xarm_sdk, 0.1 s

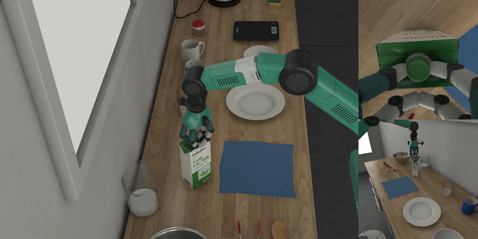R 656 -80 204, 1 -1 -100, -72 -70 0, 20, tips 17 -17 145, 18 19 145, -18 5 141, -18 -5 142. Camera 500 1141 1404, 13 -74 -67, -99 -11 -6
arm.set_servo_cartesian([656.5, -79.5, 204.3, 180.0, -1.1, -45.8])
arm.set_gripper_position(132)
arm.move_thumb(16.9, -17.0, 145.2)
arm.move_index(18.4, 18.5, 145.4)
arm.move_middle(-18.4, 5.0, 141.5)
arm.move_ring(-18.4, -4.8, 141.6)

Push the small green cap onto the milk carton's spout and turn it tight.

arm.set_servo_cartesian([658.3, -79.3, 203.3, 179.9, -1.3, -44.4])
arm.set_gripper_position(31)
arm.move_thumb(18.0, 10.9, 131.1)
arm.move_index(18.4, -21.4, 122.1)
arm.move_middle(-18.4, -20.5, 124.7)
arm.move_ring(-18.4, 20.7, 124.8)
